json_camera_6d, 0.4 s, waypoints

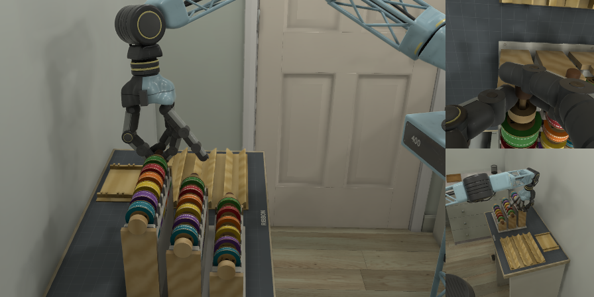R -147 11 1193, 8 95 29, 100 -7 -5, 11, tips 0 -14 175, 30 -12 170, 0 20 178, -30 106 171. Base. Camera 727, 0 -90 -44
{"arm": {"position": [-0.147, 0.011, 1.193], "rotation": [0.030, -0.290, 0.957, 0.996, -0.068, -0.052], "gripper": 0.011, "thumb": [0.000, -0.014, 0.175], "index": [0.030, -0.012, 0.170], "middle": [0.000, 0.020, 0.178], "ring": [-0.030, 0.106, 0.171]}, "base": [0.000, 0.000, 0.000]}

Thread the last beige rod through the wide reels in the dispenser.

{"arm": {"position": [-0.144, 0.013, 1.190], "rotation": [0.028, -0.285, 0.958, 0.996, -0.069, -0.050], "gripper": 0.000, "thumb": [0.000, -0.015, 0.175], "index": [0.030, -0.012, 0.171], "middle": [0.000, 0.019, 0.178], "ring": [-0.030, 0.106, 0.172]}, "base": [0.000, 0.000, 0.001]}
